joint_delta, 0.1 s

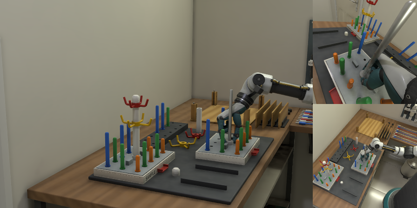R joints 34 15 67 39 -68 -11, 612 -271 54, -3 33 -94, 99 15 2, 10, tips 9 30 123, 16 65 125, 7 44 64, -10 41 57, -22 41 52. Torso joints 439. Base. Camera 850 1311 541, 1 -98 -22, -100 -1 0

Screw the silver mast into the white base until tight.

R497500505496503510490t512530489i504471488m500501499r500500500l500500500 B500500500
